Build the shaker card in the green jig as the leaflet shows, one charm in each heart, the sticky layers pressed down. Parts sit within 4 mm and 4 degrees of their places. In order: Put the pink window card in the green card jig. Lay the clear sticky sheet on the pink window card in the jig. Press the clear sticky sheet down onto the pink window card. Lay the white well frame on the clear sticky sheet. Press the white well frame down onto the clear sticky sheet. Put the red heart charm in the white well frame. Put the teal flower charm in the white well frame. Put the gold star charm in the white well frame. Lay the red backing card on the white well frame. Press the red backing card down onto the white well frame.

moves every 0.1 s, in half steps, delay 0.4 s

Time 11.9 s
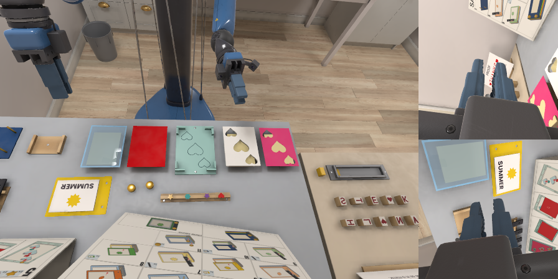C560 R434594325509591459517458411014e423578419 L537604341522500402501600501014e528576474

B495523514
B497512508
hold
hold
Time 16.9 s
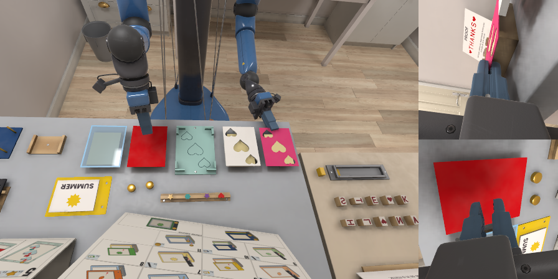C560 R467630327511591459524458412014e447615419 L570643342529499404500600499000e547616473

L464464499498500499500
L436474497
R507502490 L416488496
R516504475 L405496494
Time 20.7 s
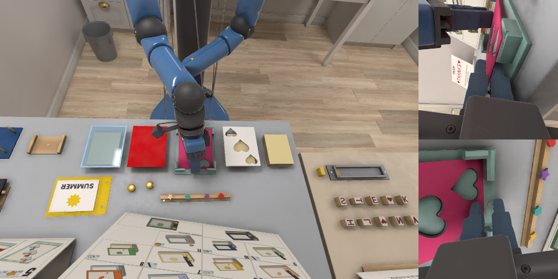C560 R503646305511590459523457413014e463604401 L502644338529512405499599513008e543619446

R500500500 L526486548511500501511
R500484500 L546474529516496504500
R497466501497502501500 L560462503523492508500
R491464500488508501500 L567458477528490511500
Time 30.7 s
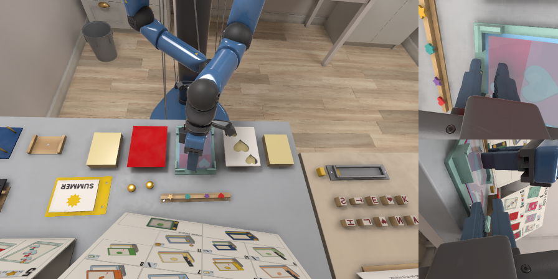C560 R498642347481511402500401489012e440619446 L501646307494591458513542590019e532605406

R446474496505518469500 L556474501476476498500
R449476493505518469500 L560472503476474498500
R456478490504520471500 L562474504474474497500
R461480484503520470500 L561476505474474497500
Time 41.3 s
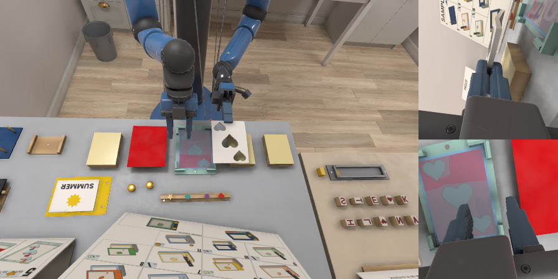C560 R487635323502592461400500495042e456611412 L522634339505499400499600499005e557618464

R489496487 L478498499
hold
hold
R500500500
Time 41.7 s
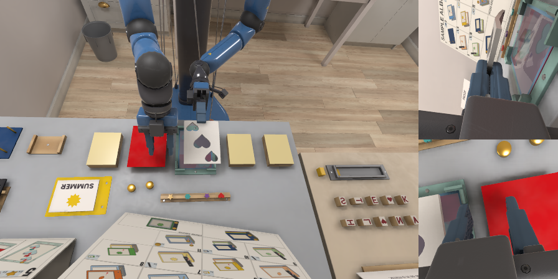C560 R477633310502592460400500495042e454609405 L503634338505499400499600499005e552619455

R503500499 L500502500
R514502499 L500512500506500501500
R531504501 L501522498513500500500
R555504503497500501500 L501530498516500500500
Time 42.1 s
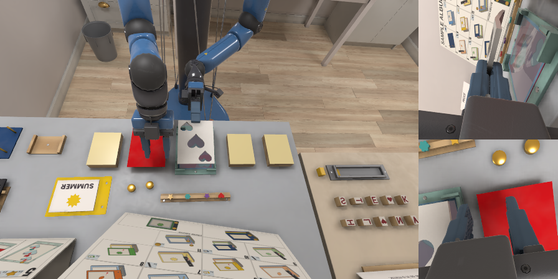C560 R476633309503591460400501495042e454609404 L502634338505499400499600499005e552619454

R572508500 L503534499516502500500
R581514501 L502530501
R577522501 L500520500504500500500
R547534501 L500510500
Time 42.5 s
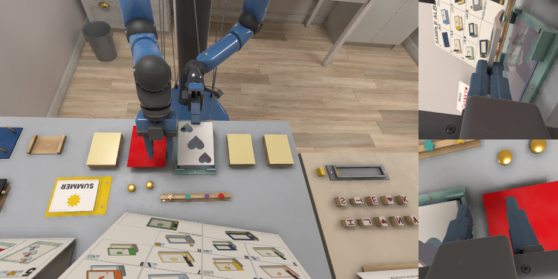C560 R481634309503591459400501495042e456608404 L502638338505506400499600506005e552619454

R518544501500500500500 L500502500
R504536502
R499524502 L500498500500500500510
R499512502 L500500500500500500507
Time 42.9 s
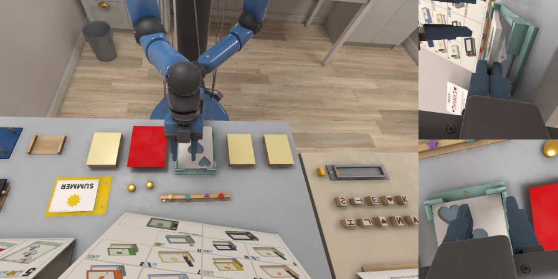C560 R498638309502591459400500495042e463606403 L502643338505512401499599512005e552619454

L500500500
hold
hold
hold
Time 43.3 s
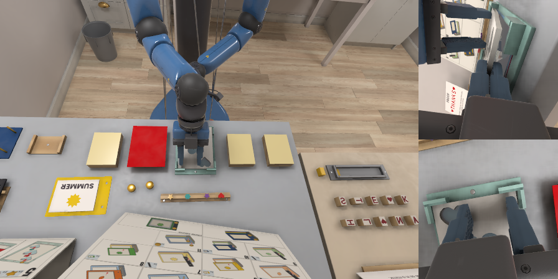C560 R499645310502591459400500495042e462606404 L502643338504512401499599512005e552619454

hold
L501500507
L500500516
L499500527
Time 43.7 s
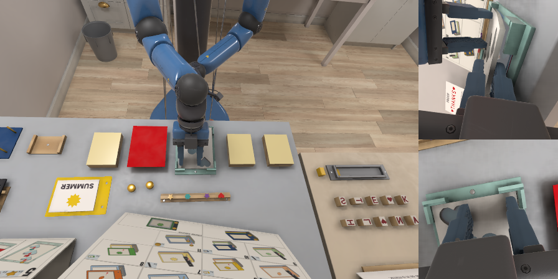C560 R499645310502591458400500495042e462606404 L502643338505512401499599512012e552619454

R498504499 L500498534
R499510497 L511494542
R499516497 L527490546499498502513
L550482534501492510500
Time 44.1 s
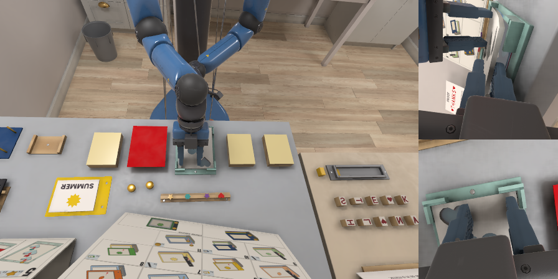C560 R499645310502591458400500495042e462606404 L502643340505512401499599512012e553619456

R499514497 L568474514504484518500
R498502499 L574472501504478522500
R505488503 L574472497505476525500
R534486514 L571472495505476525500
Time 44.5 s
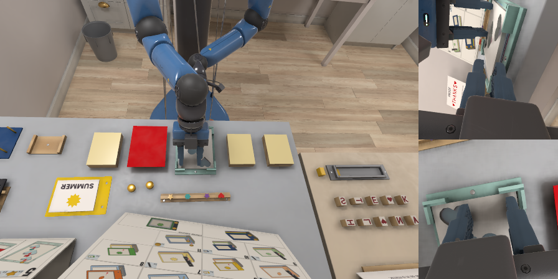C560 R499645309502591458400500495042e462606404 L506641350506512401497599512012e561618463

R559494525 L565470494503476524500
R546504520 L562474490502474526500
R517510507 L559476484502474526500
R501516498 L553478478502476526500
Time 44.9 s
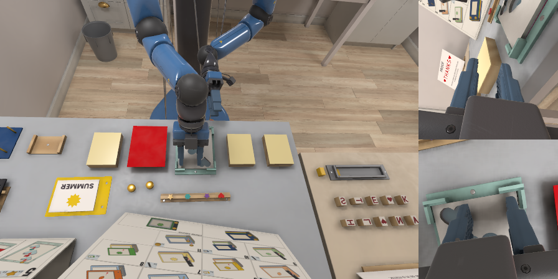C560 R501644310502591459400500495042e464606404 L522635351519518403478596514025e563616468

R497518496 L548480474502476526500
R497516496 L546482470500476525500
R497514496 L542486464499478527500
R496500498 L539488457500478530500
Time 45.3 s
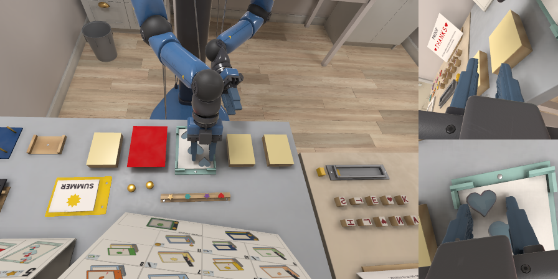C560 R508645313502591459400500495042e466606405 L536629348532525409456590509025e560617468

R496488507 L536488454500480530500
R487486545502500501500 L532488449502482530500
R478494579 L527488446502482530500
R483504561503500499500 L520490442502484530500
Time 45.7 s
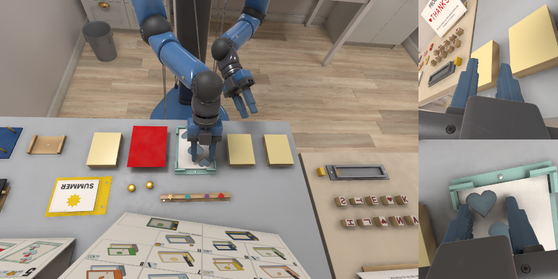C560 R508645313502591458400500495042e466606404 L546626342542533415438578500025e553618462

R493512521 L516494436504488531500
R498518499 L512502427508490532500
R501518494 L506508421510492533500
R500518496 L499510422512494532500
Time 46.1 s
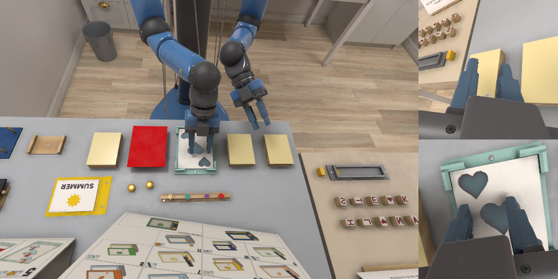C560 R505644324502591460400500495042e462611413 L553623329544544422422562490025e548619447

R500516496 L492512426515496531500
R499502497 L489516428517498532500
R498490499 L484520432520500531500
R485488499 L479520441521502529500
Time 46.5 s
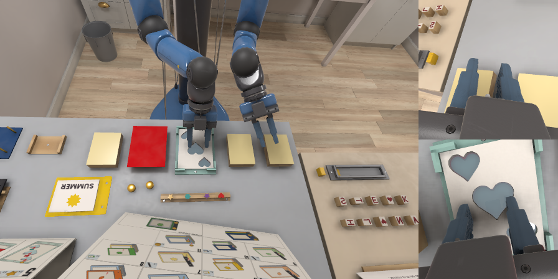C560 R505645325502592460400500495042e462611413 L555624313537558428410541487025e545616427

R470494500 L475520453522504527500
R478504502 L474520463522504526500
R493510501 L475518471523502521500
R498516499 L483516477518502517500
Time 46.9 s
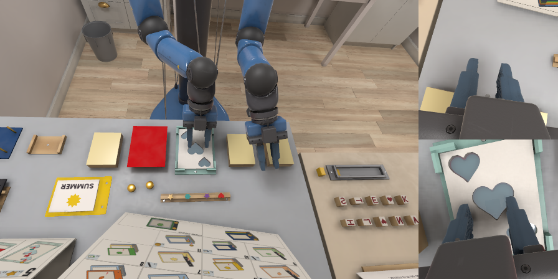C560 R504644324502592461400500495042e461611413 L552628298522575437403520490025e546608408

R502518496 L491512486514502512500
R501518498 L496506495
R501516498
R500502500
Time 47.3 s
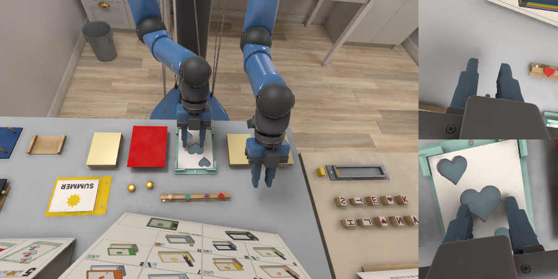C560 R500645324502592460400500495042e460611414 L547632290506587451400504493025e547600395

R504490505
R527488530502500501500
R545494556
R533504545
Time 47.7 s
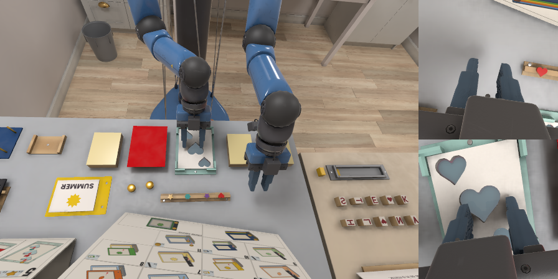C560 R500645324502592460400500495042e460612414 L546633289503589454400500494025e547598393

R510510515
R501516498
R498518495
R499516497 L499502497
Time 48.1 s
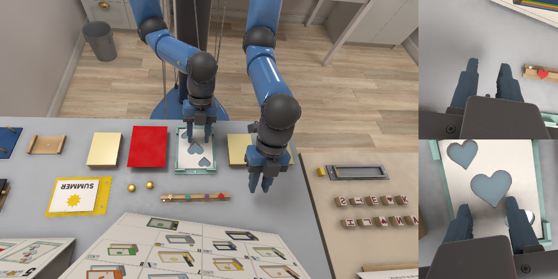C560 R507644332502592461400500495042e461613417 L546634288503589455400500494025e547598393

R499514497
R498502499
R492488502
R460486510502500501500
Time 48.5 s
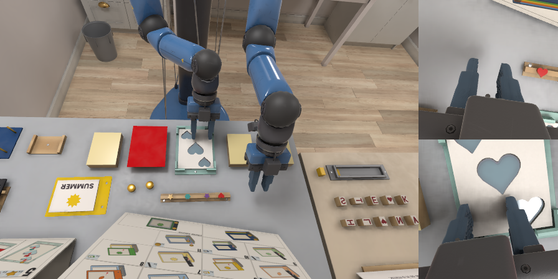C560 R507645332502592461400500495042e461612418 L546633289503589454400500494025e547598393

R435494520
R452504517
R483512507500500500500
R499516497
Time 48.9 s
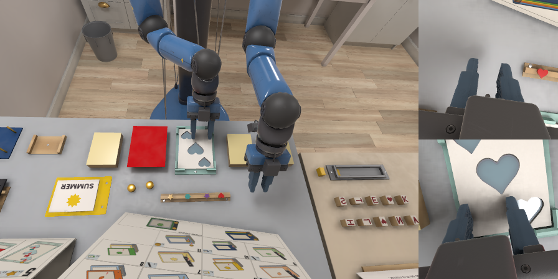C560 R506644333502592461400500495042e459613419 L546634288503589455400500494025e547598393

R503518495
R502516496502500501500
hold
hold
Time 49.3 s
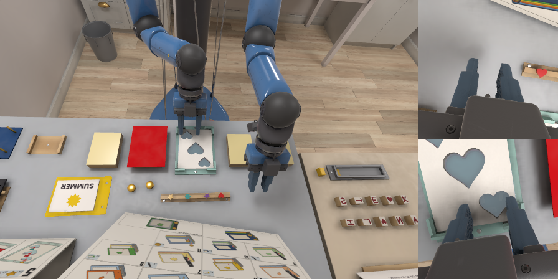C560 R497645335502592462400500495042e456615422 L546633289503589454400500494025e547598393

hold
hold
L502504496
L501506494
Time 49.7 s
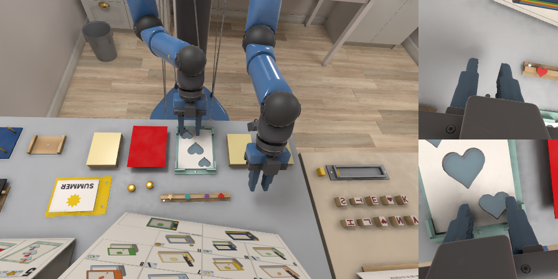C560 R497645335502593462400500495041e456615422 L546633289503589454400500494025e547598393

hold
hold
hold
R501500498 L485504494
R498484499 L465506488
